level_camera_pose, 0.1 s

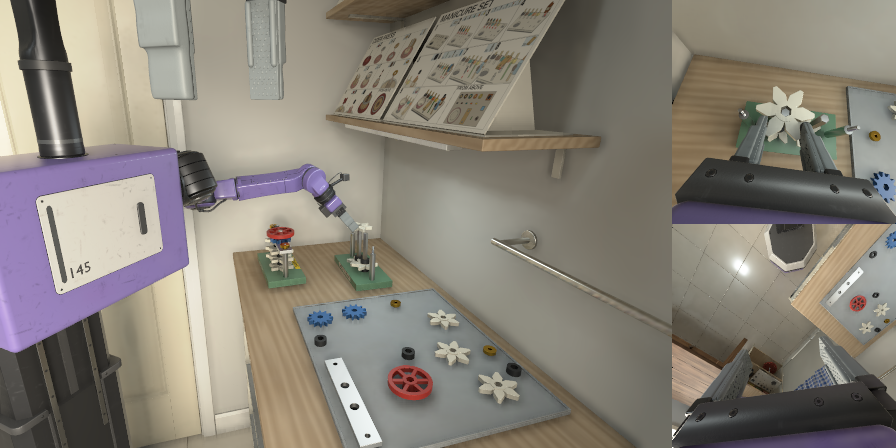R -79 -9 306, 0 100 0, 39 0 92, 94. L 54 401 1254, 62 76 16, 25 0 -97, 46. Base. Camera 572, 0 30 95, 100 -1 0
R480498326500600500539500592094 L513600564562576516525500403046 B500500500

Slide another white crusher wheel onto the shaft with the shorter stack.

L513600564563576516525500403036
